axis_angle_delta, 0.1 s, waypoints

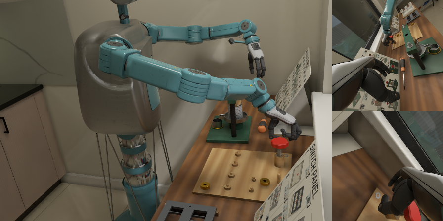R 624 -221 66, -3 -11 -99, 97 -26 0, 17, tips 17 25 107, 17 69 108, 7 43 74. L 587 190 202, 0 0 -100, -33 94 0, 58, tips 15 -10 125, 24 -83 125, 7 -83 126. Base. Camera 380 -1303 680, -14 91 -39, 99 10 -12

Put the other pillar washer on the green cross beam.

right position: 0.4 -1.5 -3.5; rotation: -0.23 -0.10 -0.97 1.8; gripper: 1.7; thumb: 0.1 -0.1 0.1; middle: 0.0 0.0 0.0
left position: 0.0 0.0 0.0; rotation: -0.03 0.14 0.99 0.8; gripper: 5.7; thumb: 0.0 0.0 0.0; index: 0.0 0.0 0.0; middle: 0.0 0.0 0.0
base: 0.1 0.0 0.0
